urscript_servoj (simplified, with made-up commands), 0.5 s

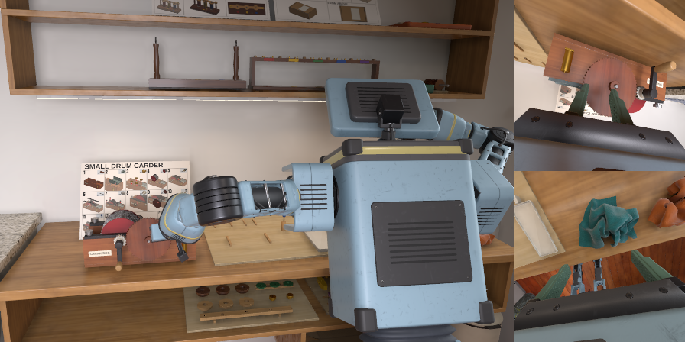R joints 138 49 -85 120 -64 102 -106, 381 -205 280, 0 0 -100, 0 -100 0, 110. L joints 96 139 -102 126 58 -5 29, 262 636 121, 82 24 -53, -27 96 2, 37. Torso joints 434. Base. Camera -1038 548 654, 96 -15 -24, -15 -99 2
right: servoj([2.4119, 0.8543, -1.4803, 2.0867, -1.1130, 1.7813, -1.8469])
right: rq_move(0)
left: servoj([1.6678, 2.4185, -1.7837, 2.1960, 1.0094, -0.0845, 0.5112])
left: rq_move(169)
set_torso([0.434])
set_base([0.000, 0.000, 0.0000])

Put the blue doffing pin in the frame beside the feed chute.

left: servoj([1.6837, 2.1828, -1.4299, 2.4465, 1.0536, -0.8748, 0.8960])
